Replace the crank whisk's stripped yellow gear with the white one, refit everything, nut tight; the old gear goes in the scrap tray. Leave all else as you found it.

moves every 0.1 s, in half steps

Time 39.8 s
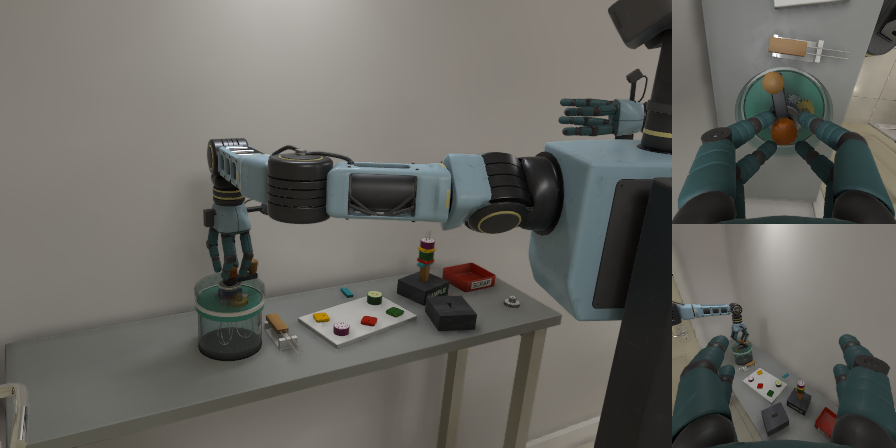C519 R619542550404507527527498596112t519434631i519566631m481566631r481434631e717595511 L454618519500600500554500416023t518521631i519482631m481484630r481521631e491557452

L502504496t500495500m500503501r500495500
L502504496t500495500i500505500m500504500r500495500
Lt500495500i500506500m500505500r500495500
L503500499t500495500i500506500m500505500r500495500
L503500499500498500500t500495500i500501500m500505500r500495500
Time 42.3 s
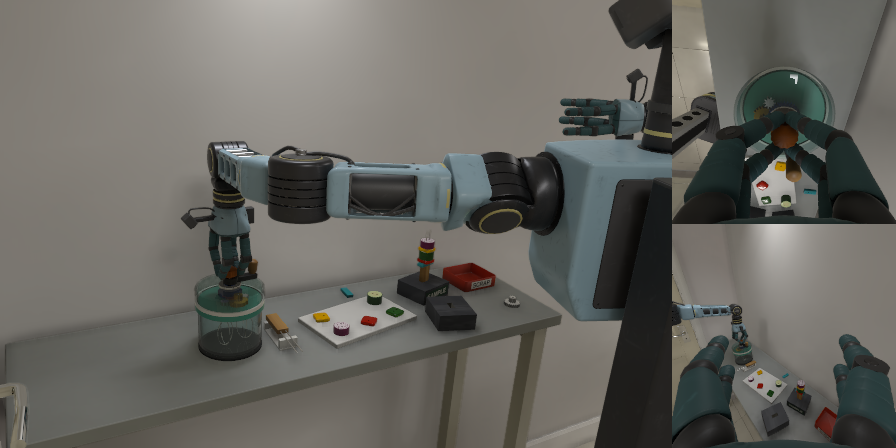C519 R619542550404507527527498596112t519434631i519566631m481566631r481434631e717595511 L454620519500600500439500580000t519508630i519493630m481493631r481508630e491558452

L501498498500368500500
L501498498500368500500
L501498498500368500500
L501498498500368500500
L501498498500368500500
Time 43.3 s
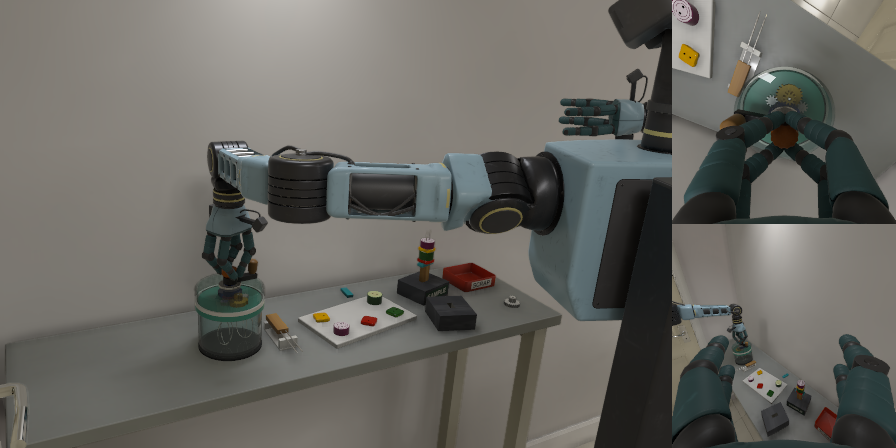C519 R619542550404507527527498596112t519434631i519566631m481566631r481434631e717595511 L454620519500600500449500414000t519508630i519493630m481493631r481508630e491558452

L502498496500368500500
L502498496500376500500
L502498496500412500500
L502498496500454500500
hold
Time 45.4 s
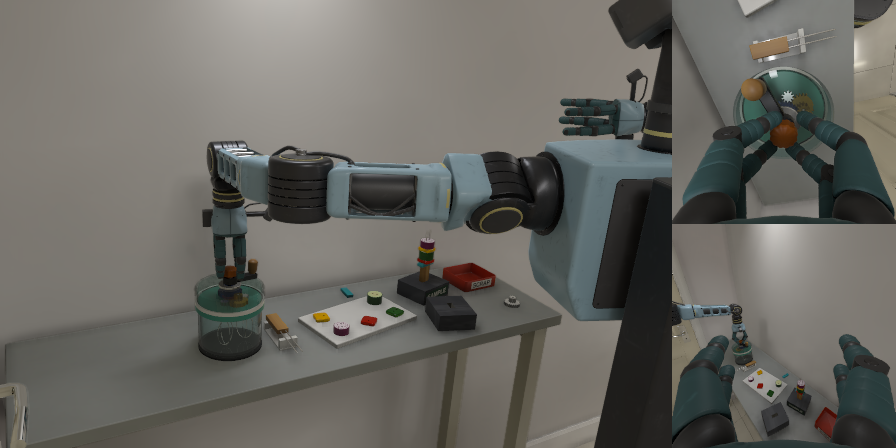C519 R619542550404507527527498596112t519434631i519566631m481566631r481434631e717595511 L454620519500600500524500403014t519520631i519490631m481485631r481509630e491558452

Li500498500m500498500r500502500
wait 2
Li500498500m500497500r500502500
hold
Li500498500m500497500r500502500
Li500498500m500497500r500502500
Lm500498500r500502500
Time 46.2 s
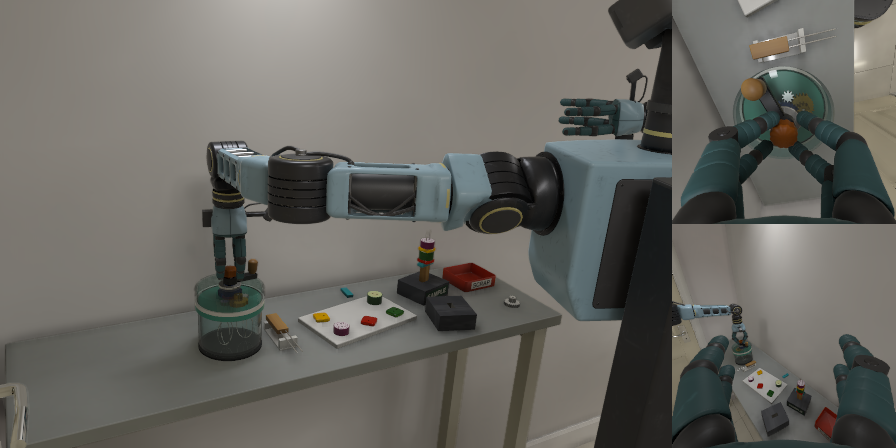C519 R619542550404507527527498596112t519434631i519566631m481566631r481434631e717595511 L454620519500600500524500403016t519520631i519488630m481480631r481513630e491558452

Li500498500r500504501
Li500498500
Lr500504501
Li500498499r500503500
Li500497500r500503500
Li500497500r500503500
Li500496501r500504500
Li500496501r500504500
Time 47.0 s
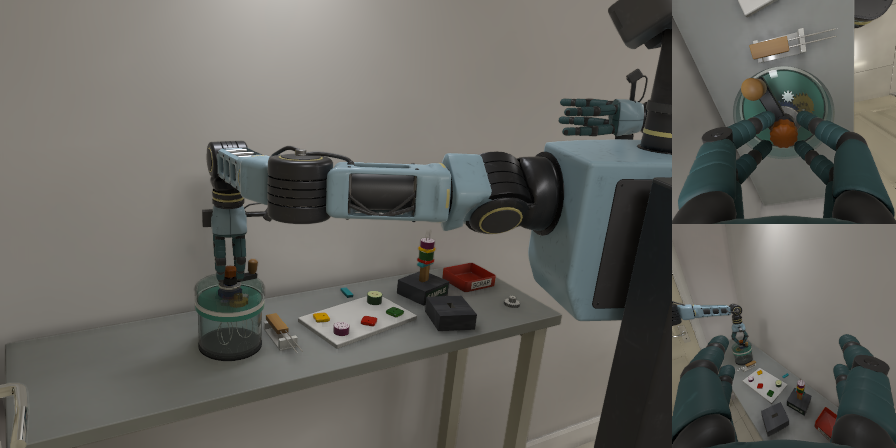C519 R619542550404507527527498596112t519434631i519566631m481566631r481434631e717595511 L454620519500600500524500403021t519520631i519483630m481479631r481520631e491558452

Li500496501r500504500
Lt500501500i500496500
Li500496500
hold
Li500498500
hold
Lt500497500i500504500m500503500r500495500
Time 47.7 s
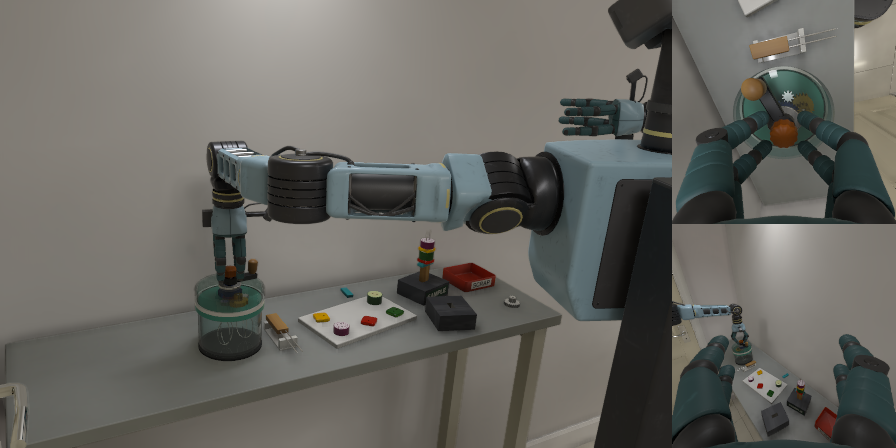C519 R619542550404507527527498596112t519434631i519566631m481566631r481434631e717595511 L454620519500600500524500403028t519521631i519477631m481479631r481524631e491558452

L503498499500504500500i500505500
L504498497500516500500
L504494497500556500500t500497499i500505499m500506498r500496499
L504490497500598500500t499500500i500501500m500500499r500499500
L504488497500628500500m500499500
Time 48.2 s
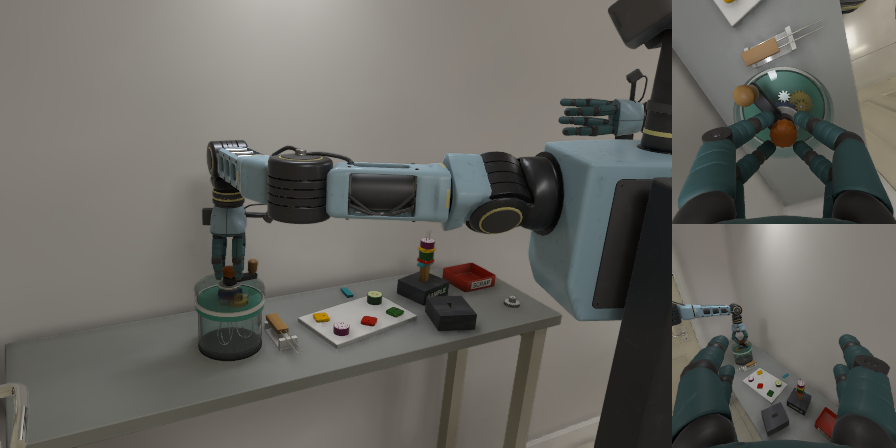C519 R619542550404507527527498596112t519434631i519566631m481566631r481434631e717595511 L454619519500600500497500400019t519517630i519482631m481484630r481518631e491558452

L504490497502638501500t500501501
L502492496500640500500
L501494498500642500500
L503496499500642500500
L503498499500642500500
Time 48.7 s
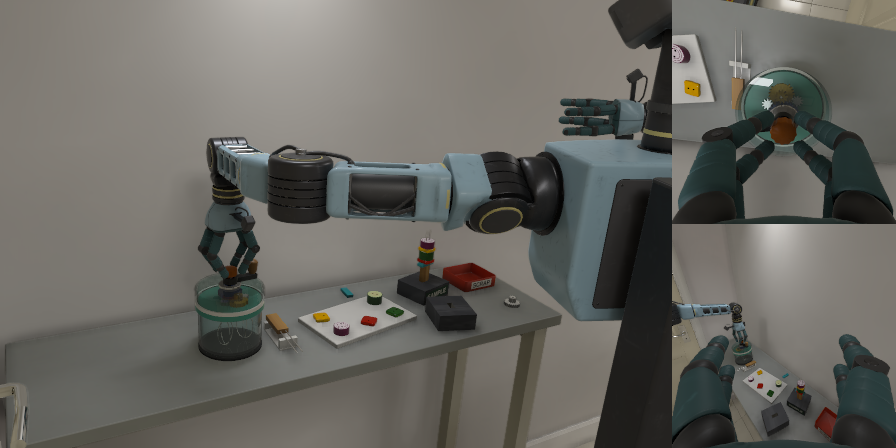C519 R619542550404507527527498596112t519434631i519566631m481566631r481434631e717595511 L454618519500600500418500443020t519519631i519482631m481482631r481519631e491557452

L504500497500642500500
L504498497500642500500
L504498497502642501500
L504498497502642501500
L502498496502642501500
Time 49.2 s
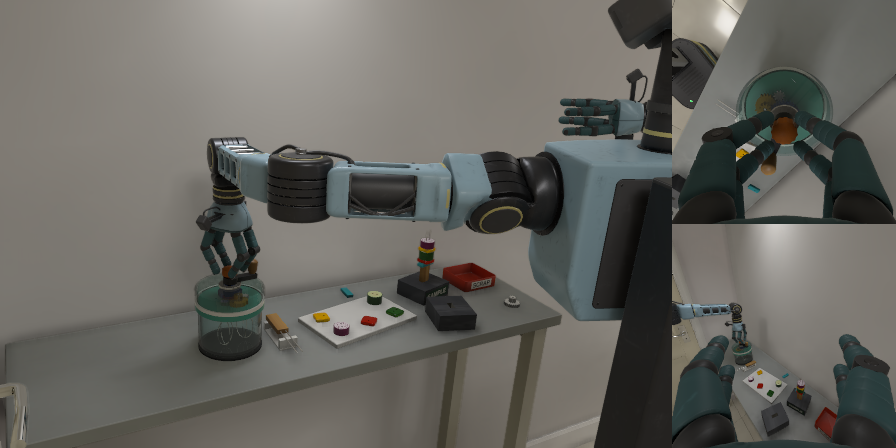C519 R619542550404507527527498596112t519434631i519566631m481566631r481434631e717595511 L454618519500600500415500552020t519519631i519482631m481482631r481519631e491557451

L501498498500642500500
L501498498500642500500
L503498499500642500500
L504498497502642501500
L504498497502642501500
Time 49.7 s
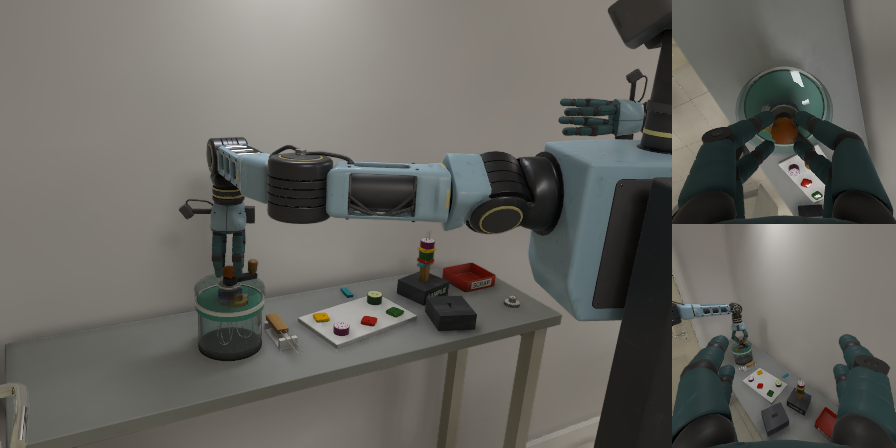C519 R619542550404507527527498596112t519434631i519566631m481566631r481434631e717595511 L454618519500600500504500600020t519519631i519482631m481482631r481519631e491557452

L504498497502642501500
L503498499500642500500
L501498498500642500500
L501498498500642500500
L502498496502642501500
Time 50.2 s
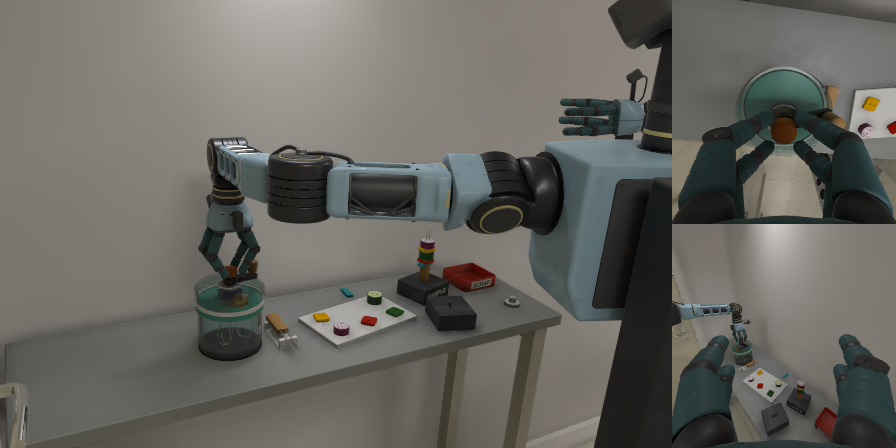C519 R619542550404507527527498596112t519434631i519566631m481566631r481434631e717595511 L454618519500600500583500555020t519519631i519482631m481482631r481519631e491557452

L504498497502640501500
L504496497502640501500
L504496497500642500500
L501498498500642500500
L501500498500634500500
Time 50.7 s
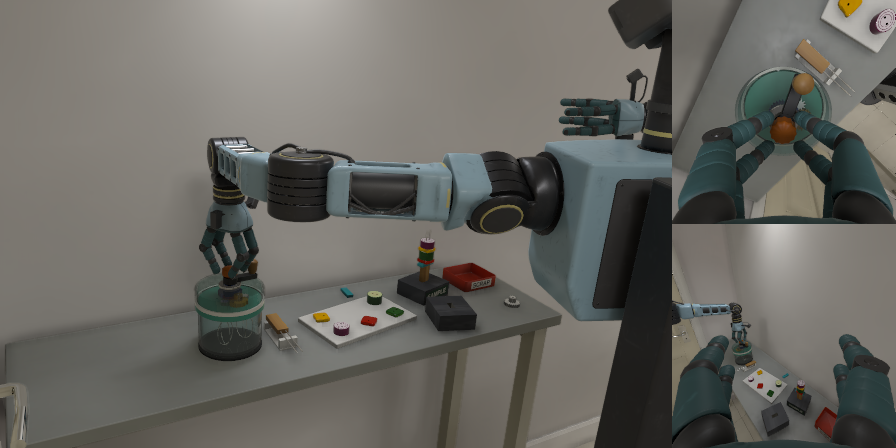C519 R619542550404507527527498596112t519434631i519566631m481566631r481434631e717595511 L454618519500600500584500446020t519519631i519482631m481482631r481519631e491557451

L501498498500594500500
L504498497500550500500
hold
hold
hold
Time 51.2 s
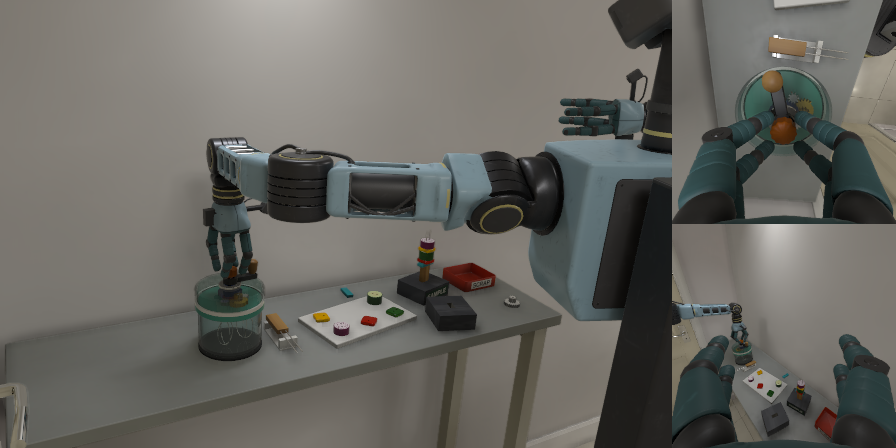C519 R619542550404507527527498596112t519434631i519566631m481566631r481434631e717595511 L454618519501600500554500416020t519519631i519482631m481482631r481519631e491557451

L503502499t500494500i500505500m500505500r500496500
L503506499
L503508499t500494500m500505500r500495500
Lt500494500i500505500m500505500r500495500
Lt500494500i500505500m500505500r500496500
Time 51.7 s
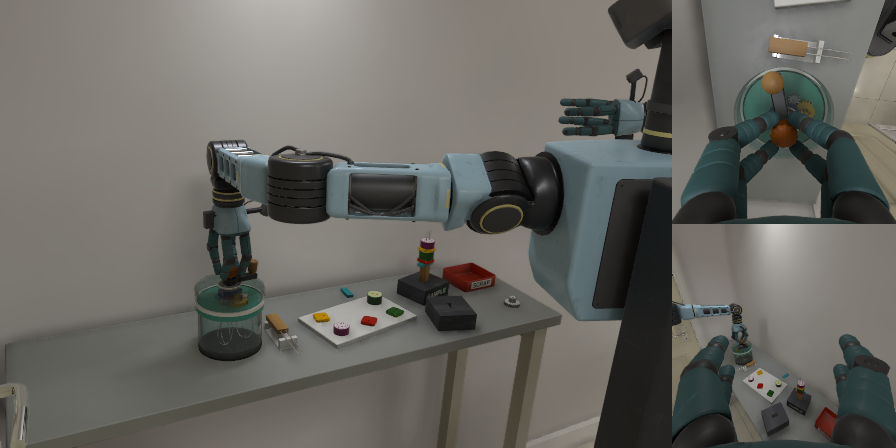C519 R619542550404507527527498596112t519434631i519566631m481566631r481434631e717595511 L454619519501600500555500416007t519511632i519488631m481487631r481513631e491558452

L502500496500496500500t500494499m500505500r500495500
L502500496500488500500t500494499i500505500m500499500r500495500
L502502496500474500500t500497499i500503499m500504499r500497499
L501502498500440500500t500494497i500508496m500509496r500493496
L501502498500406500500t500492496i500512494m500514494r500489495
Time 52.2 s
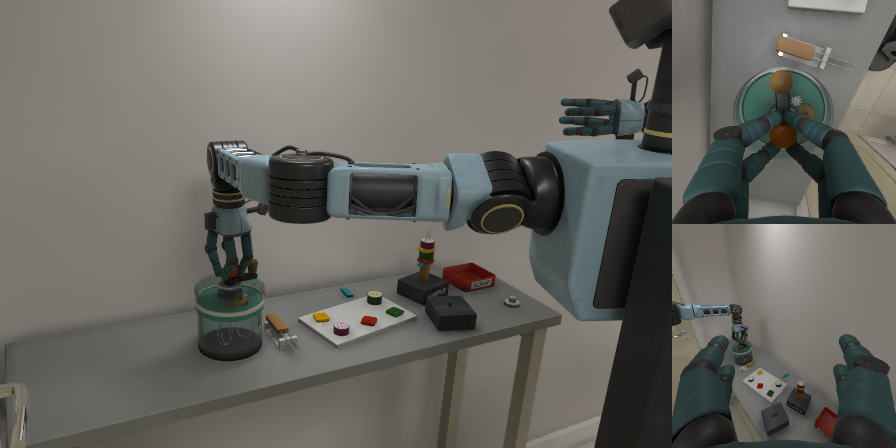C519 R619542550404507527527498596112t519434631i519566631m481566631r481434631e717595511 L454620519501600500572500430000t519507631i519491631m481490631r481509630e491558452

L501500498500380500500t500493496i500510495m500511495r500492496
L501498498499370502500t500493496i500510495m500511495r500491496
L502498496499368502500i500510495m500511495
L504498497500368500500t499493497
L504498497502368501500
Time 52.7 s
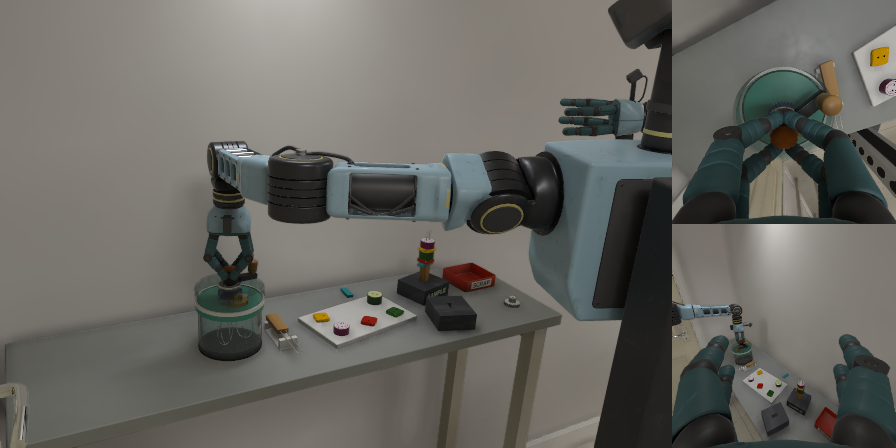C519 R619542550404507527527498596112t519434631i519566631m481566631r481434631e717595511 L454620519500600500598500518000t519506630i519492630m481491630r481508630e491558452

L504498497500368500500
L504498497500370500500
L504498497500370500500
L504498497500368500500
L504498497500368500500
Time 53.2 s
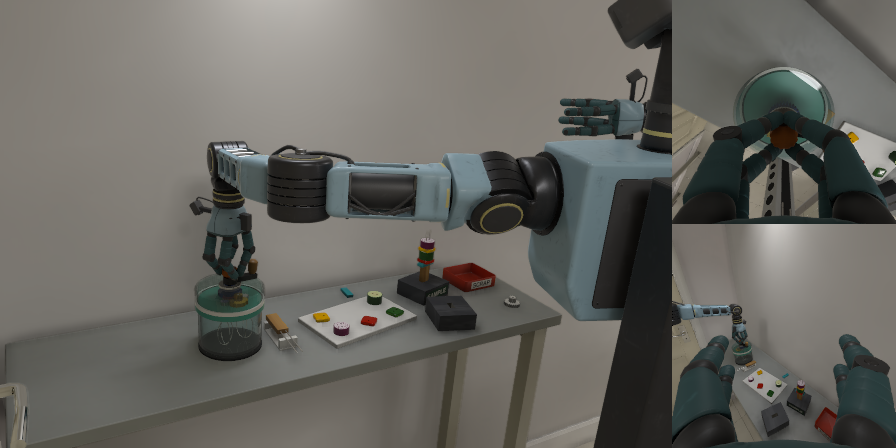C519 R619542550404507527527498596112t519434631i519566631m481566631r481434631e717595511 L454620519500600500540500592000t519506630i519492630m481491630r481508630e491557452

L504498497500368500500
L504498497500368500500
L504498497500368500500
L504498497500368500500
L504498497500370500500
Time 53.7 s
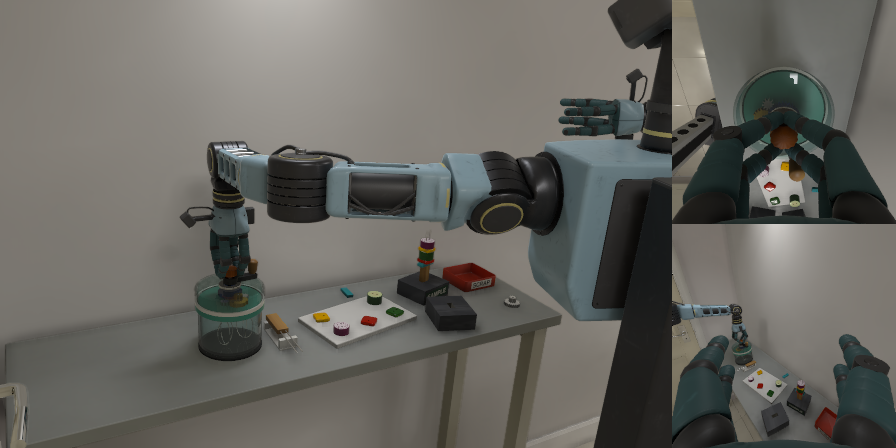C519 R619542550404507527527498596112t519434631i519566631m481566631r481434631e717595511 L454620519500600500446500584000t519506630i519492630m481491630r481509630e491557451

L504498497500370500500
L504498497500368500500
L503498499500368500500
L503498499500368500500
L503498499500368500500
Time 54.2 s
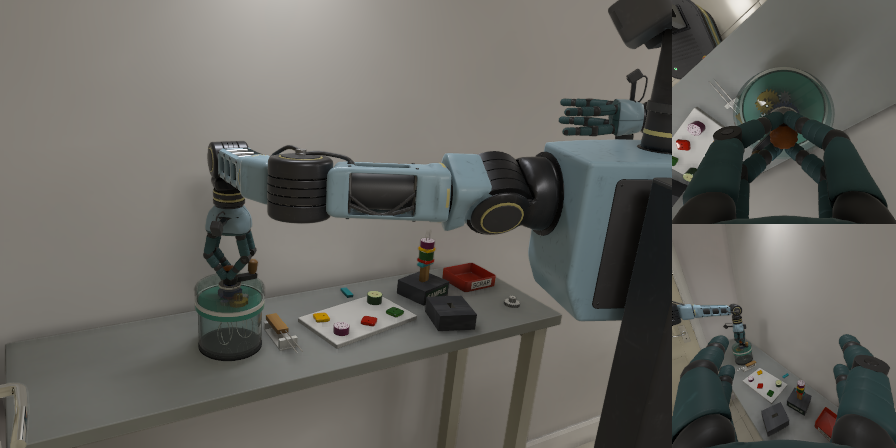C519 R619542550404507527527498596112t519434631i519566631m481566631r481434631e717595511 L454620519500600500401500513000t519506630i519492630m481492630r481508630e491557452

L503498499500368500500
L503498499500368500500
L503498499500368500500
L503498499500370500500
L501498498501370498500
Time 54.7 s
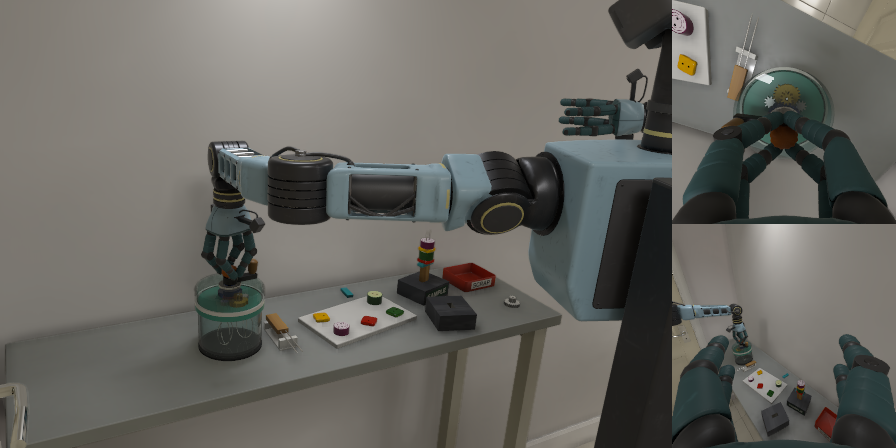C519 R619542550404507527527498596112t519434631i519566631m481566631r481434631e717595511 L454620519500600499441499419000t519506630i519493630m481492630r481509630e491558452

L501498498500368500500
L501496498500368500500
L503498499500376500500
L502498496502412501500
L502498496502454501500
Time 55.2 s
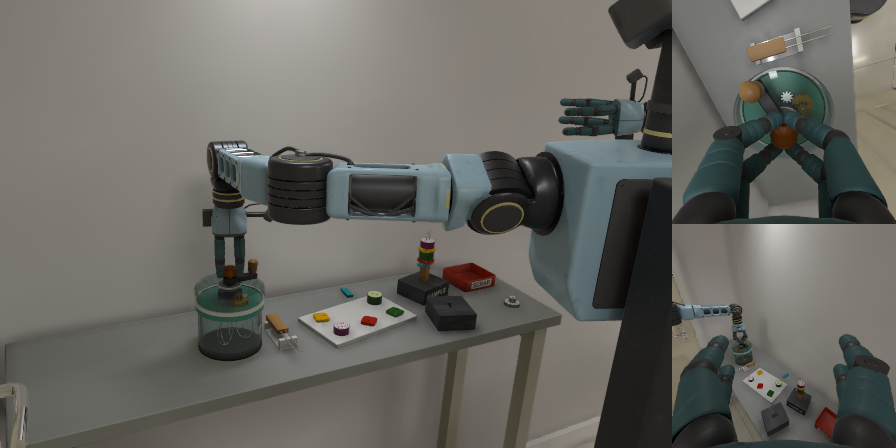C519 R619542550404507527527498596112t519434631i519566631m481566631r481434631e717595511 L454620519500600500522500402000t519506630i519492630m481492630r481509630e491558452

hold
hold
hold
L503498499500500500500i500498499r500502499
hold
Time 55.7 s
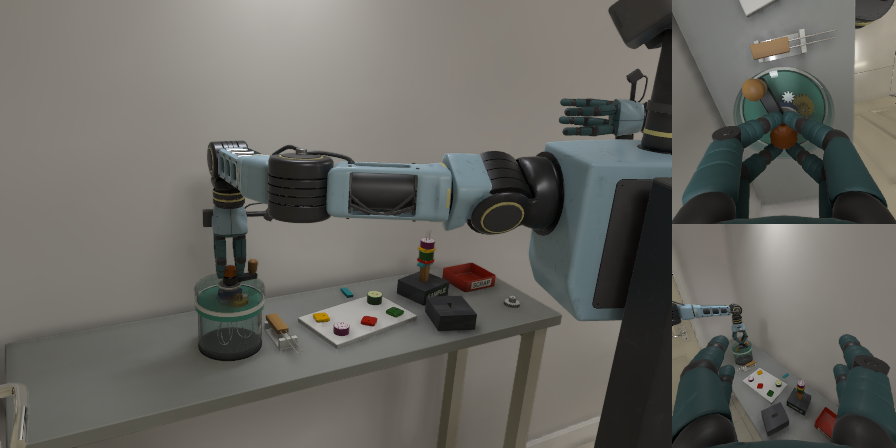C519 R619542550404507527527498596112t519434631i519566631m481566631r481434631e717595511 L454620519500600500525500403000t519506630i519492630m481492630r481509630e491557452

Li500498500r500502500
Lt499495498i500498499m500508496r500502499
Li500498500m500507497r500502500
Lt499497498m500506497r500502499
Li500498499m500504498r500502499
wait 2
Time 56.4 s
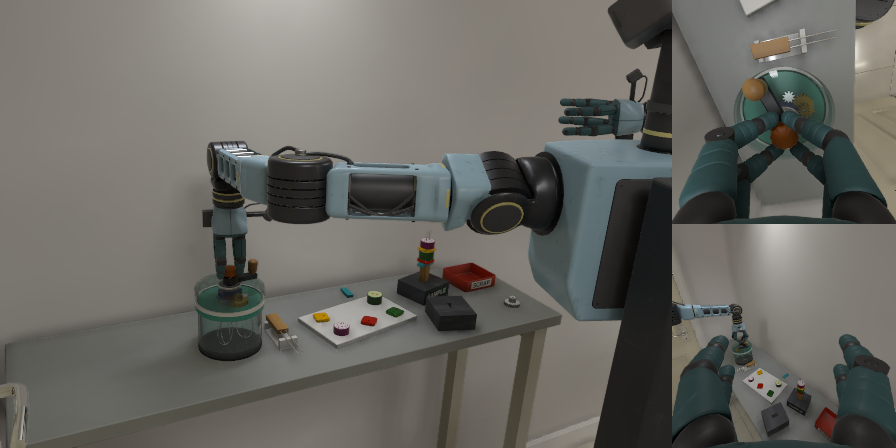C519 R619542550404507527527498596112t519434631i519566631m481566631r481434631e717595511 L454620519500600500525500403002t519505629i519487628m481493629r481515629e491558452

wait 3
L504496497
hold
hold
Lt499498499i500496501m500503499r500504501
Lt500499499i500499500m500501499r500501500
L504496497t500501500m500499500
L504496497500502500500t500503500i500498500m500497500r500502500
L504496497500506500500t500505500i500496500m500495500r500504500
L504496497500518500500i500499500r500501500
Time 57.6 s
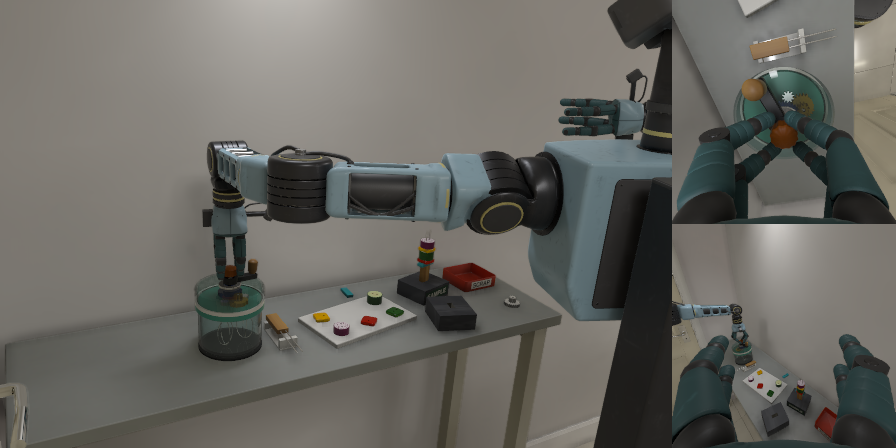C519 R619542550404507527527498596112t519434631i519566631m481566631r481434631e717595511 L454619519500600500523500403010t520509629i519483629m481490630r481519629e491557452

L504494497500556500500i500503500r500497500
L504490497500596500500i500505500m500498500r500494500
L504488497500626500500
L503488499500638500500m500499500
L503492499500642500500
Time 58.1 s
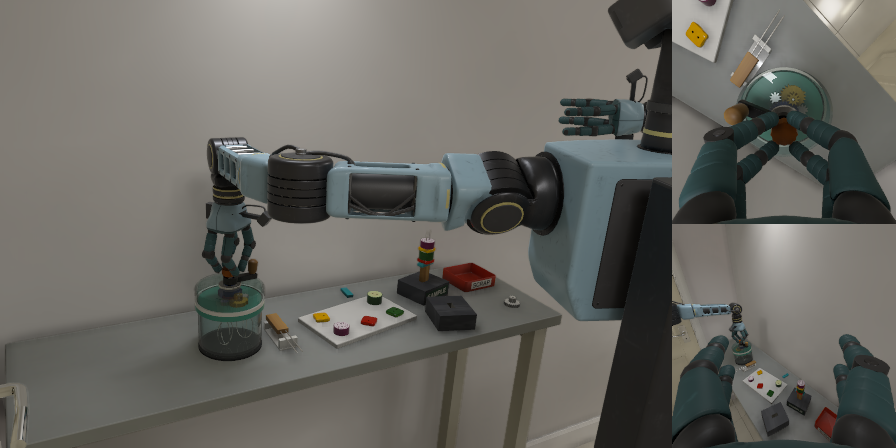C519 R619542550404507527527498596112t519434631i519566631m481566631r481434631e717595511 L454618519501600500449500414007t520510629i519487628m481487630r481514629e491557452

L504494497500642500500
L502496496502642501500m500501500
L502498496502642501500
L504498497500642500500
L504498497499642502500t499505501i500499500m500497500r500501500
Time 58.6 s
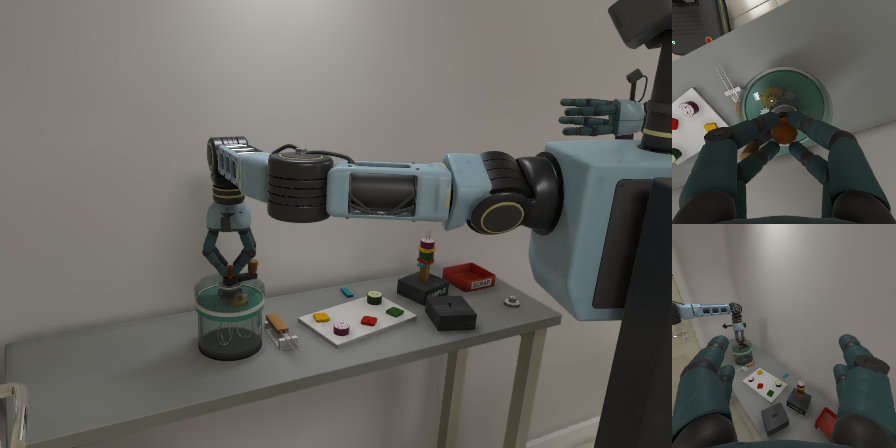C519 R619542550404507527527498596112t519434631i519566631m481566631r481434631e717595511 L454618519500600500400500502007t520510629i519487628m481488630r481513629e491557452

L503498499499642502500
L503498499500642500500
L504498497500642500500t500503501i500497502m500497501r500503501
L502498496500644500500t500503501i500497502
L502498496502644501500i500497502m500498501r500503502
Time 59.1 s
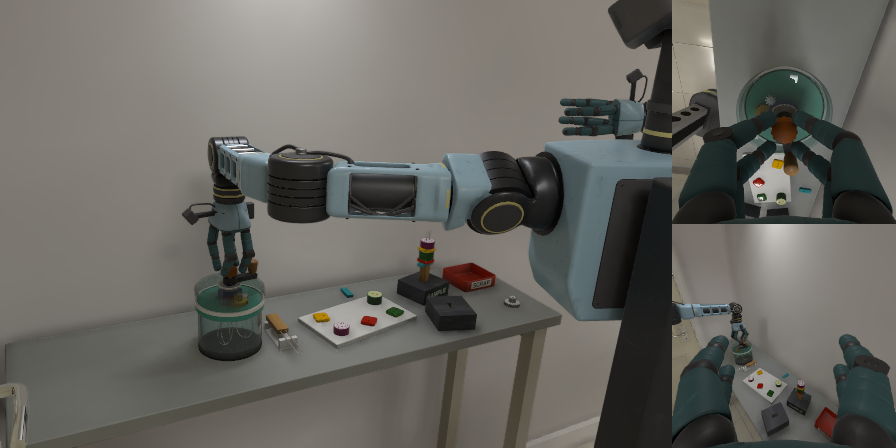C519 R619542550404507527527498596112t519434631i519566631m481566631r481434631e717595511 L454618519500600499453500588016t519517631i519484630m481483630r481516630e491557452

L502498496500642500500i500497501m500498501r500503501
L504498497500642500500t500501500r500502501
L503498499500642500500
L503498499502642501500
L501498498502642501500
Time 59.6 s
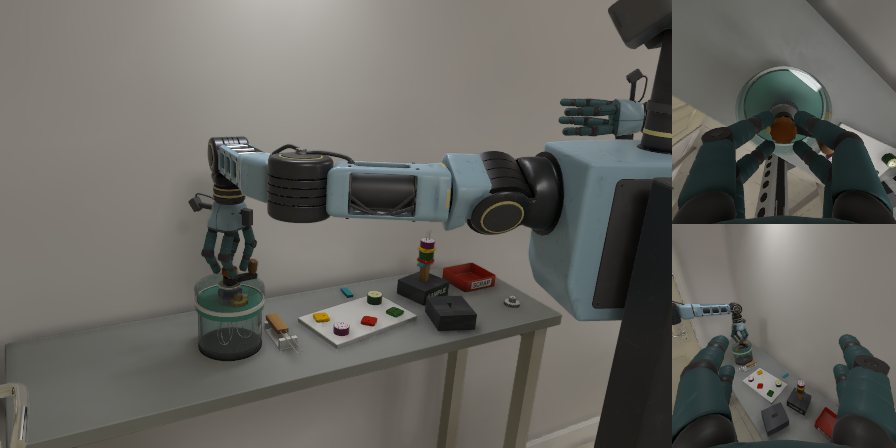C519 R619542550404507527527498596112t519434631i519566631m481566631r481434631e717595511 L454618519500600500554500584020t519518631i519482631m481482631r481518631e491557452

L502498496500642500500
L502498496500642500500
L504498497500642500500
L503498499500642500500
L503498499500642500500
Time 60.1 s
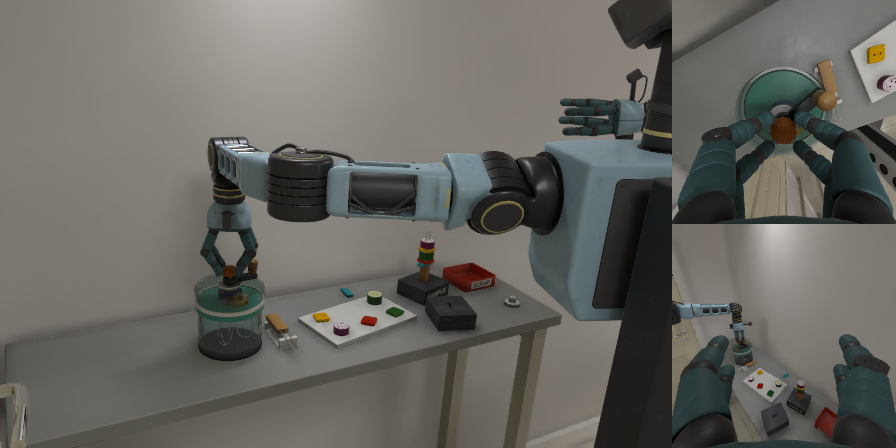C519 R619542550404507527527498596112t519434631i519566631m481566631r481434631e717595511 L454618519500600500600500495020t519518631i519482631m481482631r481518631e491557451

L504498497500642500500
L502498496500642500500
L502498496500634500500
L502496496500596500500
L504498497
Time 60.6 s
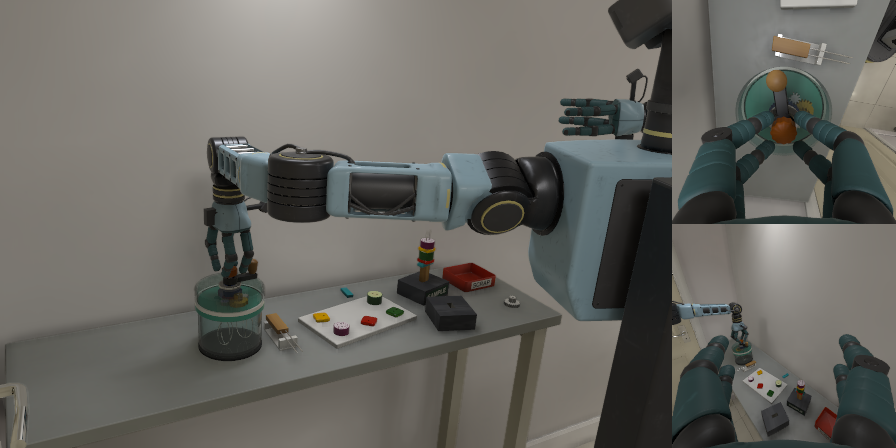C519 R619542550404507527527498596112t519434631i519566631m481566631r481434631e717595511 L454618519500600500557500418020t519518631i519482631m481482631r481518631e491557451

hold
hold
hold
L503502499t500495500i500504500m500505500r500496500
L503506499
L501506498t500495500i500504500m500505500r500496500
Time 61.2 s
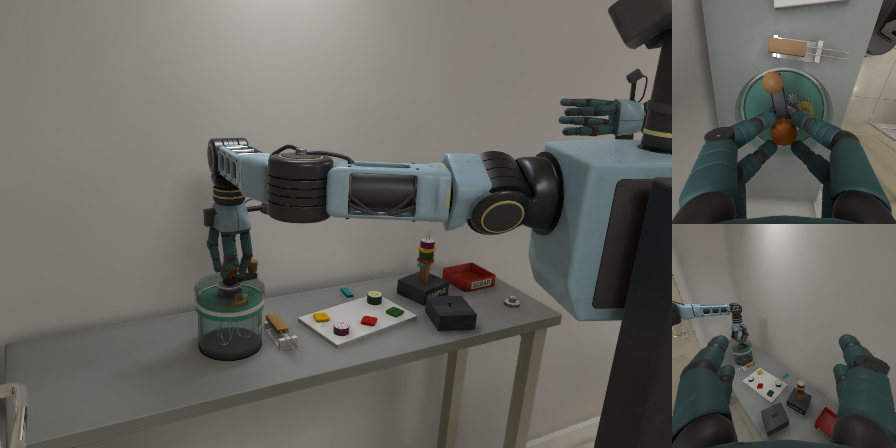C519 R619542550404507527527498596112t519434631i519566631m481566631r481434631e717595511 L454618519500600500554500416013t519514631i519485631m481486631r481515631e491557452

L501504498t500495500i500504500m500505500r500496500
Lt500495500i500504500m500505500r500496500
L504500497500498500500t500495500i500504500m500505500r500496500
L504500497500488500500t499500500i500504500m500501500r500495500
L504502497500474500500i500502500r500501500
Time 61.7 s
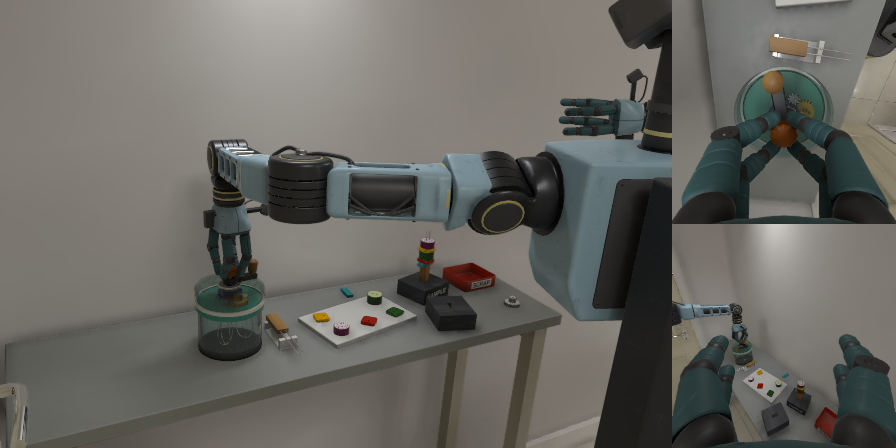C519 R619542550404507527527498596112t519434631i519566631m481566631r481434631e717595511 L454619519500600500557500418006t519511632i519489631m481488632r481511631e491558452

L503502499500438500500t500496498i500504498m500507497r500496498
L503502499500404500500t500491497i500508496m500512495r500491496
L504500497500380500500t500489495i500512494m500516493r500487494
L504498497502372501500t500492497r500489495
L504498497502368501500
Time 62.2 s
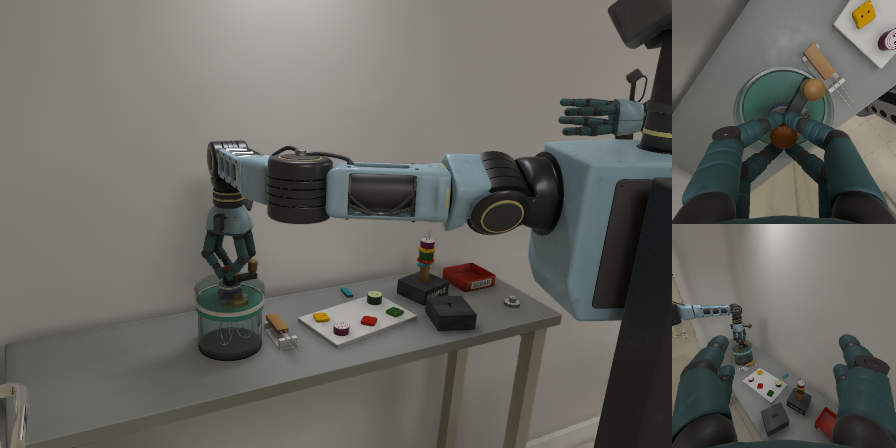C519 R619542550404507527527498596112t519434631i519566631m481566631r481434631e717595511 L454619519500600500598500478000t519506630i519492629m481492630r481509630e491558452

L504498497500368500500i500509496
L504498497500368500500
L503498499500368500500i500510496r500490496
L503498499500368500500
L504498497500368500500
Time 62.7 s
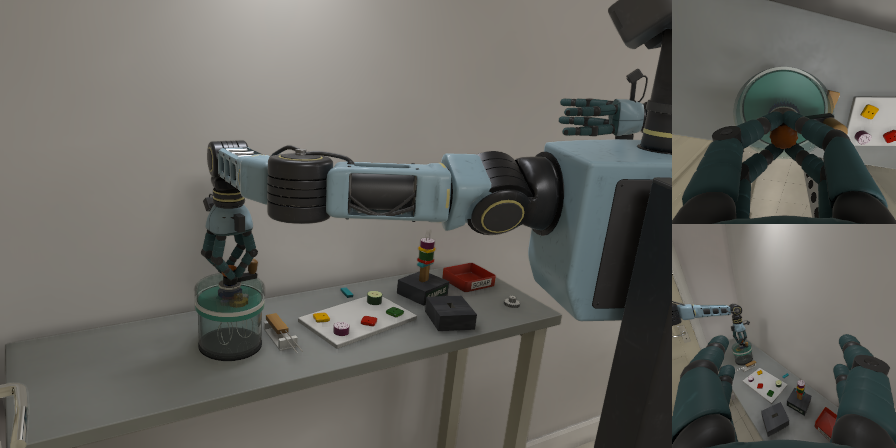C519 R619542550404507527527498596112t519434631i519566631m481566631r481434631e717595511 L454619519500600500572500569000t519506630i519492629m481493630r481508630e491557452

L504498497500368500500
L504498497500368500500
L503498499500368500500
L503498499500368500500
L503498499500366500500
